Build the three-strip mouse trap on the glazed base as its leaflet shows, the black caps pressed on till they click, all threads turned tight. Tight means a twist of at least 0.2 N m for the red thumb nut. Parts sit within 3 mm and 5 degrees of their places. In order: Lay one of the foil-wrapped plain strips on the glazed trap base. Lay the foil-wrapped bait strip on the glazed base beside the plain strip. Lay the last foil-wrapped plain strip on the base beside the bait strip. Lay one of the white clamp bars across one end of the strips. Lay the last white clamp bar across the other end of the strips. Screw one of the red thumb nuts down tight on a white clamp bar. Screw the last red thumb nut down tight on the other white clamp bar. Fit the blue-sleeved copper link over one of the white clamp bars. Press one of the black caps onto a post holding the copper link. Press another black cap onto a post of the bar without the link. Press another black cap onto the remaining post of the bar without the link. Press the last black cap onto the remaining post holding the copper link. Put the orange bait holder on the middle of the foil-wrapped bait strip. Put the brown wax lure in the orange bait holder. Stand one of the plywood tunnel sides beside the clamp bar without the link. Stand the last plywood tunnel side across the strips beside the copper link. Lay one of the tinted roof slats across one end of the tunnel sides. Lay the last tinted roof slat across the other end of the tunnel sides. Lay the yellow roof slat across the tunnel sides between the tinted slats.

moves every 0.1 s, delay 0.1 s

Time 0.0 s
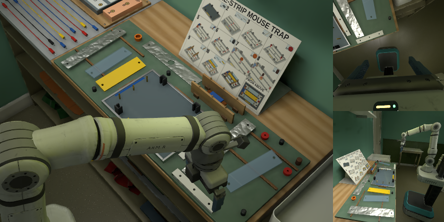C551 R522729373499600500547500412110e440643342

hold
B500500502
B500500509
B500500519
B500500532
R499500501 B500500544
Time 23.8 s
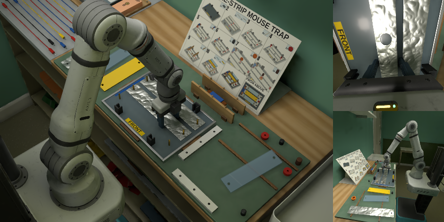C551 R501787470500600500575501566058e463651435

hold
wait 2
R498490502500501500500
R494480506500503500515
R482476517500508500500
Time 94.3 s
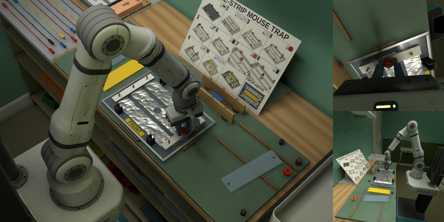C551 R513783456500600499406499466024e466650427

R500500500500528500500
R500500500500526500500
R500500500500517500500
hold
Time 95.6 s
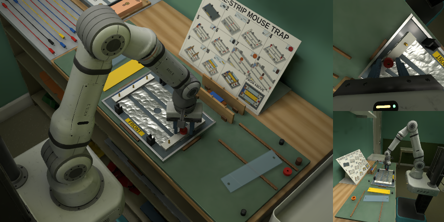C551 R513782456499600499400499506039e466650427

R510484496500492500500
R520489492500485500496
R529494488500479500500
R533498486500475500500
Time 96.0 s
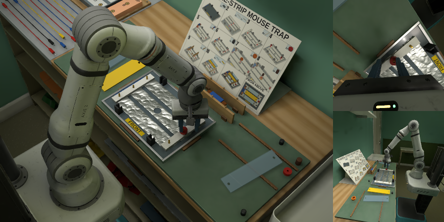C551 R519777454499600500400499491039e464649425

R536501485500473500500
R537501485500472500500
R536501484500472500500
R536501484500472500500
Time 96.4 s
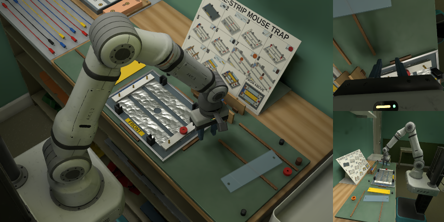C551 R534777447499600500411499454035e473652423

R536501485500473499500
R536502485500473499500
R536501485499472500500
R536501485499472500500
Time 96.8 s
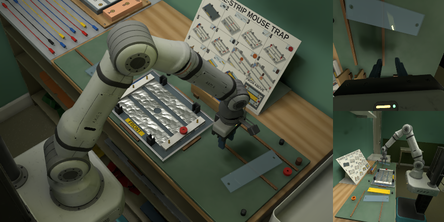C551 R548777440499600500436500423035e482656422

R536501485500473499500
R536501484500473499500
R536501485500472500500
R536502485500472500500
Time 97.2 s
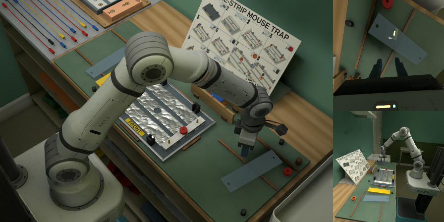C551 R564778434499600500471500404035e491662419

R536501485500473499500
R536501484500473499500
R536501485500472500500
R536502485500472500500
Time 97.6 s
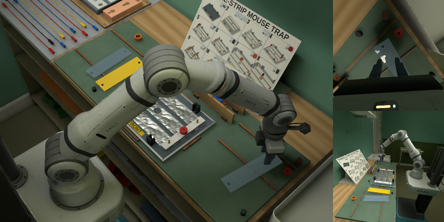C551 R579778427499600500511500401035e500669417

R534503486500474499500
R531504487500477499500
R523507491500482500500
R515509494500489500500
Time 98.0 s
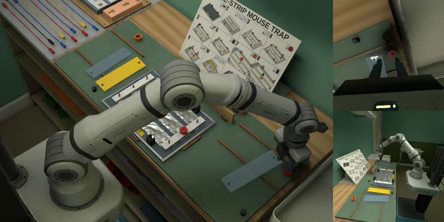C551 R592779421499600500546501411035e509679414

R506506497500495499500
hold
R500499500
hold
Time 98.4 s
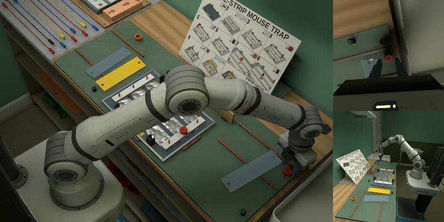C551 R595782420500600500552500414035e512682413

R500501500
R499508500
R499516500
R500519500
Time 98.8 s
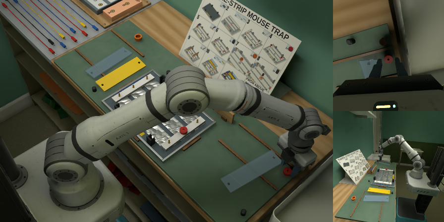C551 R595784420500600500552500414035e512683413

R500515500
R500508500
R500502500
hold
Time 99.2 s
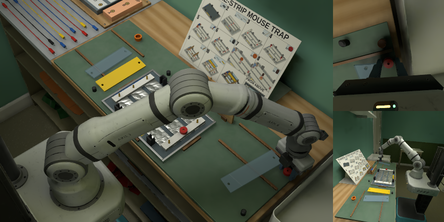C551 R595789420500600500552500414035e514686414

R500499500500500500480
hold
hold
hold
hold
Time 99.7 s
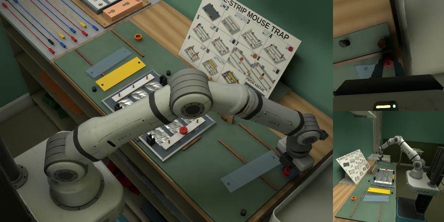C551 R595789420500600500552500414026e514686414

hold
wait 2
R498489501500499500500
R495479503500498500500
R483471511500495500500
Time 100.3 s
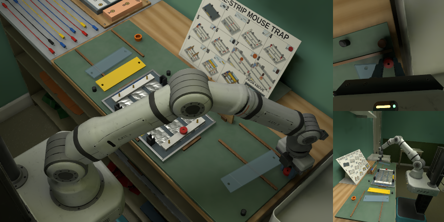C551 R595788420499600500552500415026e514685414

R470472520500492500500
R459478527500489500500
R454486530500488500500
R454494531500487501500
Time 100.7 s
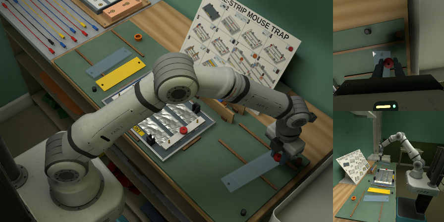C551 R584777428500600500561500421026e504673417

R453497531500487501500
R453498531500487501500
R452498531500487500500
R453499531500487500500
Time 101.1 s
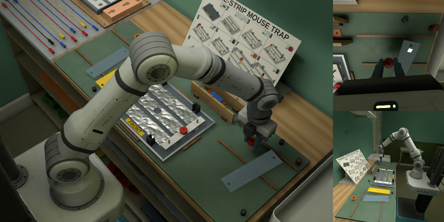C551 R564775441500600500575500433026e491663422

R453499531500487501500
R453499531500487501500
R453498531500487501500
R453498531501487500500
